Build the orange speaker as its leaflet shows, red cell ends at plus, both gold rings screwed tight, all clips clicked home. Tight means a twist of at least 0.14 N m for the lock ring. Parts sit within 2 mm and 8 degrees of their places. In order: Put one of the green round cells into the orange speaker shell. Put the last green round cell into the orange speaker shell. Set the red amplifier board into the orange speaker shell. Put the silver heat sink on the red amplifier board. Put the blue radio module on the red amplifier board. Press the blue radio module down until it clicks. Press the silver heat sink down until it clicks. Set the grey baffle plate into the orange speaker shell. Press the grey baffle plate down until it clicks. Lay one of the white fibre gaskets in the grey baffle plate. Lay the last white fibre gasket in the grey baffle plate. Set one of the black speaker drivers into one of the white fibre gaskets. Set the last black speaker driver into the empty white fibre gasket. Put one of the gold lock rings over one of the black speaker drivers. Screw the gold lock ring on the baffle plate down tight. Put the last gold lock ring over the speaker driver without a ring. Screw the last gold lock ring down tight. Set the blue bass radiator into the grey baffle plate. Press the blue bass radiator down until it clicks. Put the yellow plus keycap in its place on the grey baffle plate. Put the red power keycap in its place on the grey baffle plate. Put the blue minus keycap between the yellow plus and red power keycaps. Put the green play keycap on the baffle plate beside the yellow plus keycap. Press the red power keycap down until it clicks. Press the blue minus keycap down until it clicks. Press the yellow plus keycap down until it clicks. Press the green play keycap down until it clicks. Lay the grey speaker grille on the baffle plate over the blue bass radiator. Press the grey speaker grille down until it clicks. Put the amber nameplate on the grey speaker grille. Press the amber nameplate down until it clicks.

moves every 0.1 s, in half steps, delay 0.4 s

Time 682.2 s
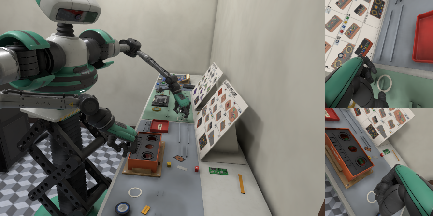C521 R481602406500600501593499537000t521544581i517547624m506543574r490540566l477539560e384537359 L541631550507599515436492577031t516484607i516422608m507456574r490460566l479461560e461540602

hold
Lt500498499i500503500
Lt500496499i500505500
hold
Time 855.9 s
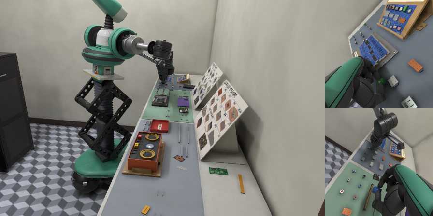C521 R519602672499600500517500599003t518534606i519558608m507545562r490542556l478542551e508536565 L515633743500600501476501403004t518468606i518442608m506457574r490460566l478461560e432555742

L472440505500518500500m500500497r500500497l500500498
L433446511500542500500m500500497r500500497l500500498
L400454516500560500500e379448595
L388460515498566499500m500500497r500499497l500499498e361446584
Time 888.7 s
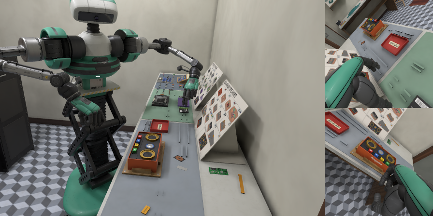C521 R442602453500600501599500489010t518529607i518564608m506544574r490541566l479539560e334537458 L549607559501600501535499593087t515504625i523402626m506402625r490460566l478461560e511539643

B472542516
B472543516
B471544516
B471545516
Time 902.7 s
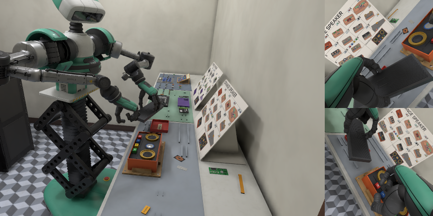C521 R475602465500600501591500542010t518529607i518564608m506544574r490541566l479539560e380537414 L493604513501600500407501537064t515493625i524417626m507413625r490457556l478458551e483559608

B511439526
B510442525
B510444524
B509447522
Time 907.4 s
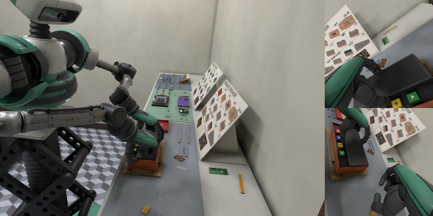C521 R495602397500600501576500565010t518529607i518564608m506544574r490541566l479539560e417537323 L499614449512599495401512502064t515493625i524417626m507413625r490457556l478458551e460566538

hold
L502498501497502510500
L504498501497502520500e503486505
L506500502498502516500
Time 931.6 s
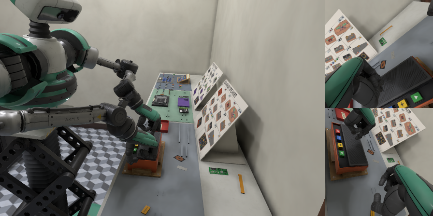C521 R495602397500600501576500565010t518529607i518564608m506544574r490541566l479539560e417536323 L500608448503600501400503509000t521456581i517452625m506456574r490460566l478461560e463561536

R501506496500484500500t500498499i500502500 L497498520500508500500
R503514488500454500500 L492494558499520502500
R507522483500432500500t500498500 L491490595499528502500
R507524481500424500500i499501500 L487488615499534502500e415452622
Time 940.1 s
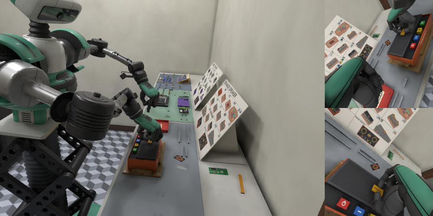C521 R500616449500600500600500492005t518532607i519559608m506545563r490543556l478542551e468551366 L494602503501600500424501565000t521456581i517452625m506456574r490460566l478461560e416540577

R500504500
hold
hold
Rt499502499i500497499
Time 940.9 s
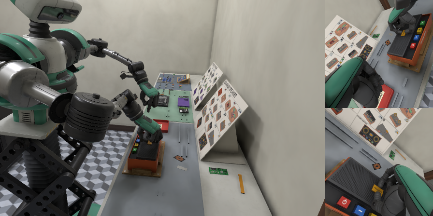C521 R499617449499600501600501494005t518532607i519559608m506545563r490543556l478542551e468551366 L494602503501600500424501565000t521456581i517452625m506456574r490460566l478461560e416540577

Rt500496500i499506500m500499502r500499502l500499501
Rt500498500m500499506r500498504l500499503
Rr500496505l500498506
R500492500m500500506r500498506
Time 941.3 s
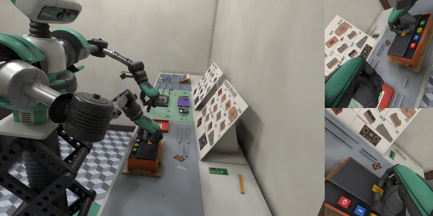C521 R499617449499600501600501494007t518531607i519560608m506545563r490543556l478542551e468551366 L494602503501600500424501565000t521456581i517452625m506456574r490460566l478461560e416540577

R500478500m500500506r500500504l500499502
R501464498r500501503l501500502
R501456498m500500503r500500502
R500462500r500500502
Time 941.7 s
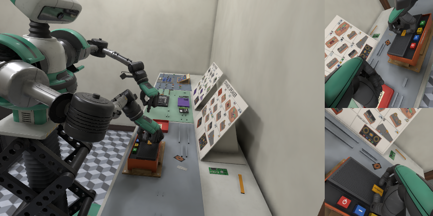C521 R499617449499600501600501494011t518528607i518565608m506544568r490540560l478540555e468551366 L494602503501600500424501565000t521456581i517452625m506456574r490460566l478461560e416540577

R500480500m500500501r500500502l500500502
hold
hold
hold
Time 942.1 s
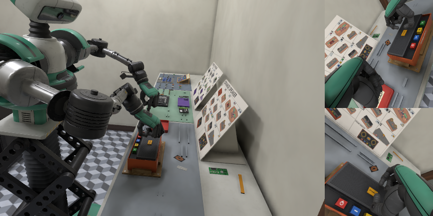C521 R500610449499600501600501494011t518528607i518566608m506544573r490540564l479539557e468549365 L494602503501600500424501565000t521456581i517452625m506456574r490460566l478461560e416540577

Rt503502501i499503502m500500501
Rt523513502i499517509m499499515r500499507l500500501
Rt541531495i501551506m497529545r498507532l500500516
Rt544548482i504566492m497581544r494547553l493522541
Rt524556470i510556480m499602515r491592534l481565537
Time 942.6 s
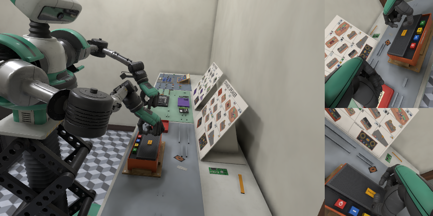C521 R500608449499600501600501494011t518528607i518566608m506544574r490541566l478539559e468548365 L494602503501600500424501565000t521456581i517452625m506456574r490460566l478461560e416540577

Rt498549470i509529482m501579487r491591504l479577513
Ri506511491r499556482l486559488
Rt491512493i501499501m500508494r502517488l497523487
Rt497494504i494479518m499481511r503496503
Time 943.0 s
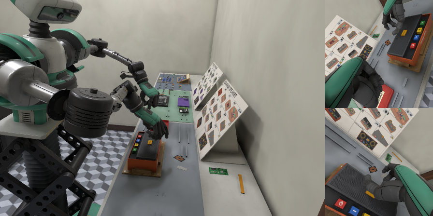C521 R500608449499600501600501494030t565564600i519624612m503592626r486562613l477547590e468548365 L494602503501600500424501565000t521456581i517452625m506456574r490460566l478461560e416540577

Rt494478512i490448529m499433516r503458516l502484510
Rt484464512i492420523m501403484r505415497l511441509
Rt471455502i497430510m503420458r506414461l517424480
Rt471462494i500459499m502461456r505447451l515442462
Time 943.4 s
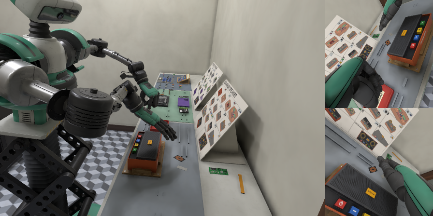C521 R500608449499600501600501494027t558602576i526640601m504648608r483638604l459618590e468548365 L494602503501600500424501565000t521456581i517452625m506456574r490460566l478461560e416540577

Rt480475493l509479463
Rt490489496i500496499m500498493l504498482
Ri500496499m500500495r500499494l501500493
R492504500497500481500t498499499i500496499r500500495e503498505
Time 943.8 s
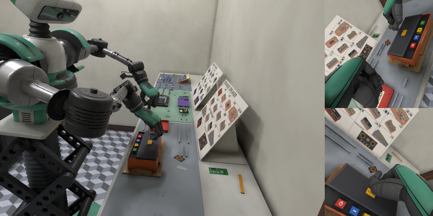C521 R500608449499600501600501494000t537562586i517560628m505547590r489545591l471547589e468548365 L494602503501600500424501565000t521456581i517452625m506456574r490460566l478461560e416540577

R480512499495500449500e505510518
R477514502497500443500e506520522
R485516502501500467500
R496520501
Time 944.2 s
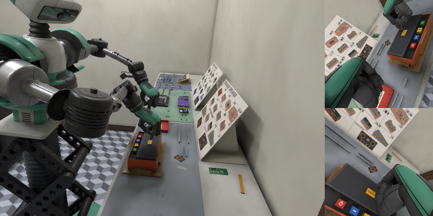C521 R500608449500600501600500494000t522545581i517550625m506543576r490540569l478539561e468548365 L494602503501600500424501565000t521456581i517452625m506456574r490460566l478461560e416540577

R500524500
R500526500
R498530499i500501500
R498534499
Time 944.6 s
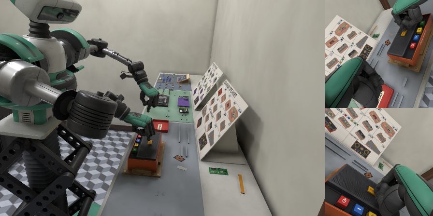C521 R497611449529596499595471494000t521545580i517548625m506544575r490540567l478539560e469551368 L494602503501600500424501565000t521456581i517452625m506456574r490460566l478461560e416540577

R500534500497498503500
Ri500499500
R501534498i500498500
Ri500497499
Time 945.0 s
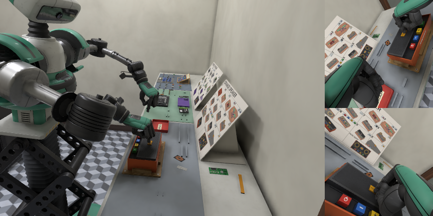C521 R497613449531595500595469494000t521545580i517548625m506544575r490540567l478539560e468553368 L493602503501600500424501565000t521456581i517452625m506456574r490460566l478461560e416539577

R504534499i500499500
hold
R501534502498500508500
R499532502i500501500
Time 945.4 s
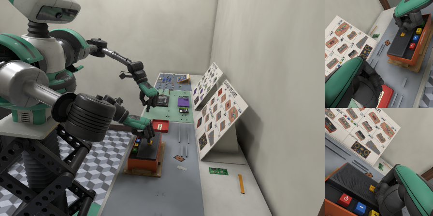C521 R497613449532595500594468494000t521545580i517548625m506544575r490540567l478539560e468553368 L493602503501600500424501565000t521456581i517452625m506456574r490460566l478461560e416540577

R498532501
R500532500
hold
R500522500e503498505
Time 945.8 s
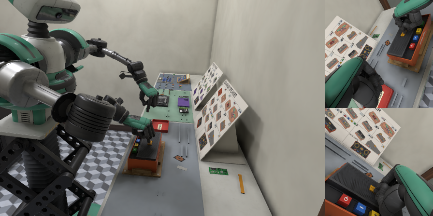C521 R497613449532595500595468494000t521544580i517547624m506544575r490540567l478539560e468553368 L493602503501600500424501565000t521456581i517452625m506456574r490460566l478461560e416540577

R502508501
R502492501
R500480500
R507474498499500518500i500501500
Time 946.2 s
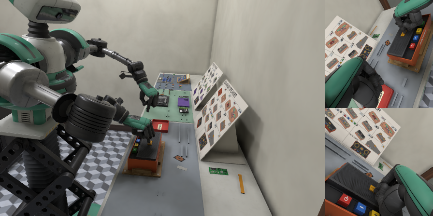C521 R497613449532595500595468494000t521544580i517548624m506544575r490540567l478539560e468553368 L494602503501600500424501565000t521456581i517452625m506456574r490460566l478461560e416540577

R519476497501500550500i500501500
R523484500503500557500e497472481
R512490501505500535500i500501500
R504496501
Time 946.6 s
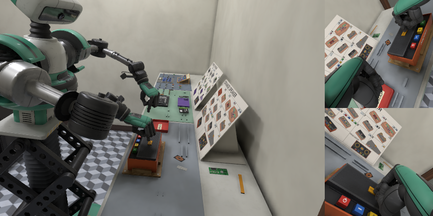C521 R497611449528596499596472495000t521544580i518546624m506544575r490540567l478539560e469551368 L494603503501600500424500565000t521456581i517452625m506456574r490460566l478461560e416540577

Ri500501500
hold
Rt500501502i499504501
Rt499499516i498518505m500501511r500499504l500499501
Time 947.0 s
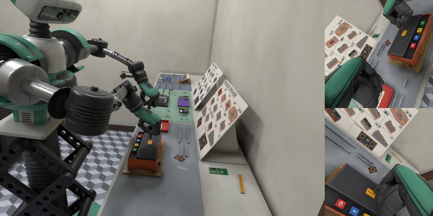C521 R500608449499600501600501494000t521544580i518545624m506544575r490540567l478539560e468547365 L494602503501600500424501565000t521456581i517452625m506456574r490460566l478461560e416540577

Rt497483537i498534505m499510531r500501524l501498514
Rt495455542i500548502m498539547r498528550l499510538
Rt496449527i503542498m498559538r498555550l495544546
Ri502528496m499552519r498564529l493562529
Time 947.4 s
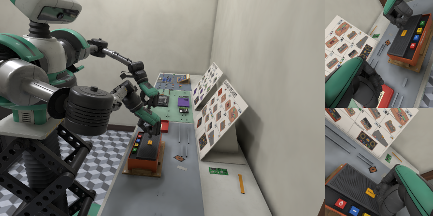C521 R499608449499600501600501494000t521544581i518546624m506543575r490540567l478539560e468547365 L494602503501600500424501565000t521456581i517452625m506456574r490460566l478461560e416540577

Rt499480497i504516496m500526502r500538507l496554505
Rt499492498m500510499r500517498l499524495
Rr500507499l501509496
Rr500506499l500505497 Lt500500501i499498500
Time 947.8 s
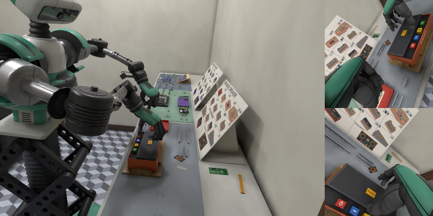C521 R499608449499600501600501494061t516507625i517590628m504576623r488562616l476548599e468547365 L494602503501600500424501565000t521456581i517452625m506456574r490460566l478461560e416540577

Lt499501514i499485503m500499509r500501503
Lt497516536i500466504m499493529r499501521l501502512
Rl500500501 Lt495544542i501453501m498466547r498477548l499492536
Lt496550529i504457497m498446540r497442551l495461547
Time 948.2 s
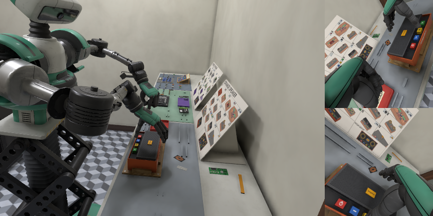C521 R499608449499600501600501494096t515488623i521604625m504606625r488605622l472601604e468547365 L494602503501600500424501565000t521456581i517452625m506456574r490460566l478461560e416540577

Rl500500501 Lt497542508i504474495m499450521r498439533l493435530
Lm500468504l496447509
Rl500502499 Lt499508498m500485500r500480498l498470494
Lr500490498l500489495
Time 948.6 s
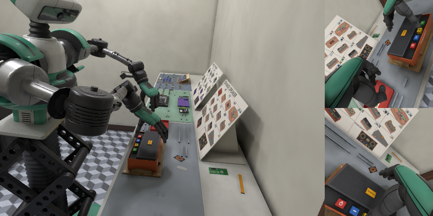C521 R499608449499600501600501494096t515488623i521605625m504606625r488607622l472604602e468547365 L494602503501600500424501565040t517481622i517412628m505440615r489453603l477461585e416540577

R499498496500498500500
R497490466500484500500
R492480429500468500500 L498498499
R489474402500458500500
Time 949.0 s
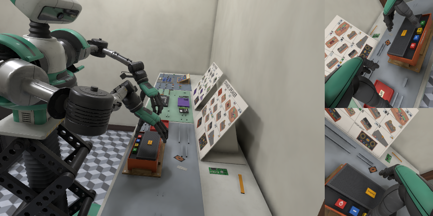C521 R499608449499600501600501494096t515488623i521605625m504606625r488607622l472604602e468547365 L494602503501600500424501565096t515511623i521399626m504395626r487397622l472399604e416540577

R489470389500454500500e399464377
R487468387498452499500e381460382
R489468389500450500500
R489470395500454500500
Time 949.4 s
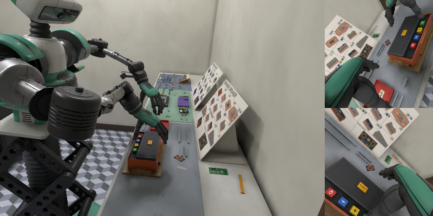C521 R499606440499600501600501510096t515488623i521605625m504606625r488607622l472605602e463545355 L494602503501600500424501565096t515512623i521399626m504394626r487393621l472396602e416540577

R492472400500458500500
R492476415500462500500
R496482432500470500500
R498490462500482500500
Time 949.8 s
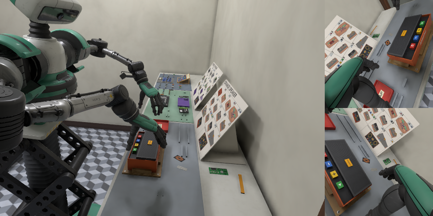C521 R496600419500600500592500540096t515488623i521605625m504606625r488607622l472605602e439538331 L494602503501600500424501565096t515512623i521399626m504394626r487393621l472396602e415540577

R500496485
hold
hold
hold
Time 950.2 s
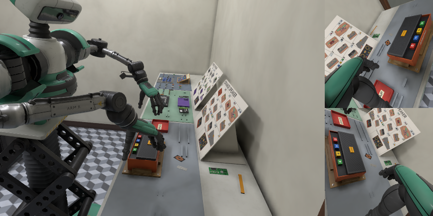C521 R495595400500600501577499564096t515488623i521605625m504606625r488607622l472605602e419536323 L494602503501600500424501565096t515512623i521399626m504394626r487393621l472396602e415540577

hold
hold
hold
hold
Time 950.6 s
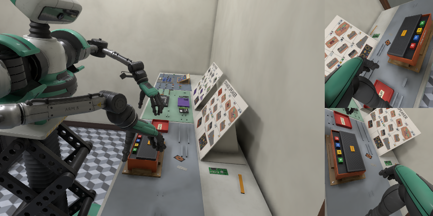C521 R495594399500600501576499565096t515488623i521605625m504606625r488607622l472605602e417536323 L494602503501600500424501565096t515512623i521399626m504394626r487393621l472396602e415540577

hold
hold
hold
hold
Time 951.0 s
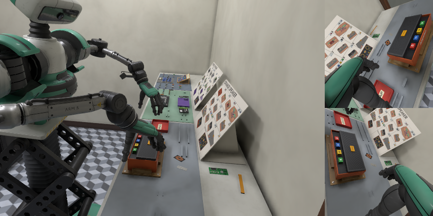C521 R495594399500600501576499565096t515488623i521605625m504606625r488607622l472605602e417536323 L494602503501600500424501565096t515512623i521399626m504394626r487393621l472396602e415540577

hold
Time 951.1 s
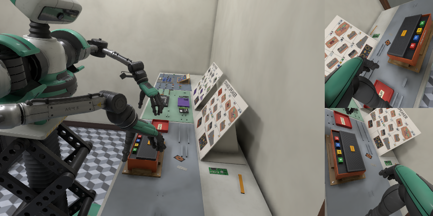C521 R495594399500600501576499565096t515488623i521605625m504606625r488607622l472605602e417536323 L494602503501600500424501565096t515512623i521399626m504394626r487393621l472396602e415540577

hold
hold
hold
hold
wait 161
done
